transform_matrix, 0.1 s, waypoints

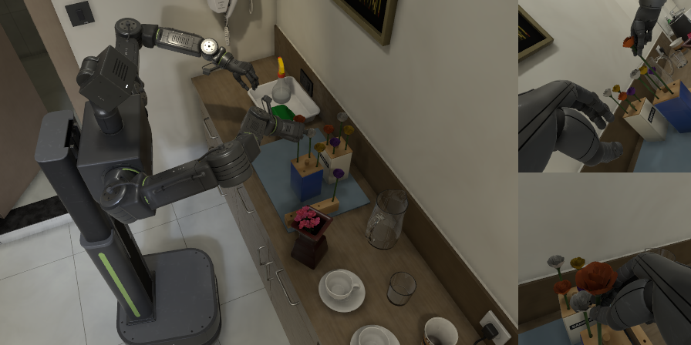R 609 80 333, 36 55 -75, 86 -50 4, 2, tips 13 30 105, 20 44 106, 6 45 106, -8 34 53, -18 33 48. L 485 338 327, 39 -31 -87, -68 53 -50, 24, tips 12 -21 105, 20 -58 105, 5 -57 105, -8 -34 55, -18 -33 50. Base. Camera 347 -972 1394, 7 64 -76, 99 -16 -4
right matrix: 0.357 0.862 0.359 0.609 0.663 -0.505 0.553 0.080 0.658 0.041 -0.752 0.333; gripper: 0.002; thumb: 0.013 0.030 0.105; index: 0.020 0.044 0.106; middle: 0.006 0.045 0.106; ring: -0.008 0.034 0.053; little: -0.018 0.033 0.048
left matrix: -0.613 -0.685 0.394 0.485 -0.790 0.531 -0.307 0.338 0.001 -0.500 -0.866 0.327; gripper: 0.024; thumb: 0.012 -0.021 0.105; index: 0.020 -0.058 0.105; middle: 0.005 -0.057 0.105; ring: -0.008 -0.034 0.055; little: -0.018 -0.033 0.050
base: 0.000 0.000 0.000

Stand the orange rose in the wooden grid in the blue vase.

right matrix: 0.362 0.860 0.359 0.609 0.663 -0.509 0.549 0.079 0.655 0.040 -0.755 0.270; gripper: 0.000; thumb: 0.013 0.033 0.104; index: 0.020 0.043 0.105; middle: 0.006 0.043 0.105; ring: -0.008 0.035 0.053
left matrix: -0.612 -0.688 0.388 0.485 -0.790 0.527 -0.312 0.337 0.010 -0.498 -0.867 0.327; index: 0.020 -0.057 0.105
